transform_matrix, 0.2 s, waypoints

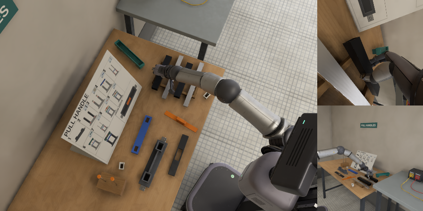R 685 -233 30, 9 -37 -93, 97 25 0, 26, tips 14 20 105, 18 58 107, 4 59 105, -9 34 55. Base. Camera 294 354 1349, 21 -31 -93, -81 -59 1
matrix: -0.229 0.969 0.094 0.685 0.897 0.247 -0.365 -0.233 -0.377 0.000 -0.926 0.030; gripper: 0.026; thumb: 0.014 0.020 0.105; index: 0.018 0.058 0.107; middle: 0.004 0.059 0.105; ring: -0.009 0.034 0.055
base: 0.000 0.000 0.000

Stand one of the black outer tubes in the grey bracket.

matrix: -0.229 0.969 0.093 0.686 0.897 0.247 -0.366 -0.233 -0.377 0.000 -0.926 0.029; gripper: 0.012; thumb: 0.016 0.046 0.096; index: 0.017 0.042 0.103; middle: 0.004 0.051 0.102; ring: -0.009 0.034 0.056
